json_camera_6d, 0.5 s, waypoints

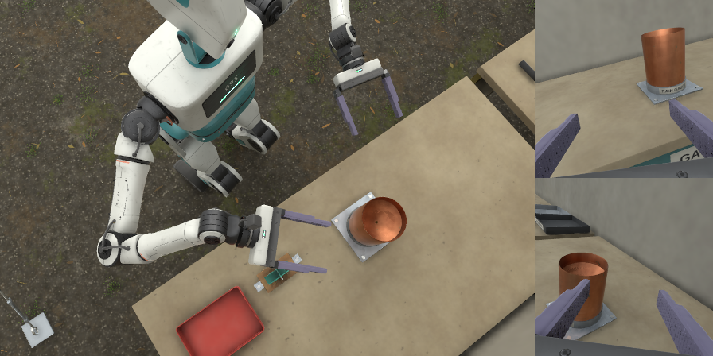R 128 160 847, 94 22 26, -14 95 -28, 96. L 311 -159 1042, 38 92 4, -92 38 -5, 128. Base. Camera 1927, 0 -24 -97
{"right": {"position": [0.128, 0.160, 0.847], "rotation": [0.308, -0.231, -0.923, -0.140, 0.948, -0.284], "gripper": 0.096}, "left": {"position": [0.311, -0.159, 1.042], "rotation": [0.061, 0.017, -0.998, -0.923, 0.381, -0.050], "gripper": 0.128}, "base": [0.000, 0.000, 0.000]}

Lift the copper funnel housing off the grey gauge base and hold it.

{"right": {"position": [0.138, 0.184, 0.885], "rotation": [0.388, -0.004, -0.922, -0.479, 0.853, -0.205], "gripper": 0.096}, "left": {"position": [0.265, -0.030, 1.021], "rotation": [0.115, 0.171, -0.979, -0.946, 0.320, -0.056], "gripper": 0.128}, "base": [0.000, 0.000, 0.000]}
